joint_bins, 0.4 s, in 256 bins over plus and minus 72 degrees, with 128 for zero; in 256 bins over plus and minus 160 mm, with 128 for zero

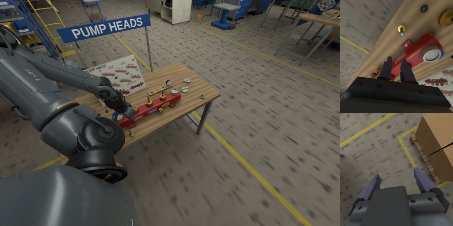R joints -29 18 -14 131 6 -72 16, 348 -219 848, 48 0 -88, 0 -100 0, 94. L joints 47 145 -103 137 -28 -10 125, 65 572 981, 16 19 -97, -75 66 1, 26. Torso joints 466. Base. Head 75 52. Camera 180 73 1593, 16 60 -78, 96 -26 0

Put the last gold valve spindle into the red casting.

128 128 128 128 128 128 128 255 115 104 133 115 111 144 117 70 128 128 128 128 128 128
